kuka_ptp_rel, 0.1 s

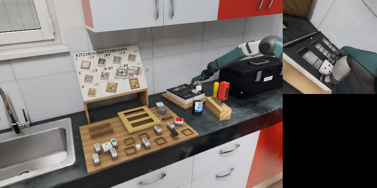R joints 84 64 61 16 0, 159 -745 76, 1 -3 -100, 11 -99 3, 56, tips 15 11 124, 21 82 126, 4 82 126. Torso joints 698. Base. Camera 1013 243 652, -35 -84 -42, -91 41 -6

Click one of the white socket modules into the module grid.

PTP_REL {A1 0.00, A2 -0.33, A3 0.24, A4 0.08, A5 0.00}
GRIP(58.1)
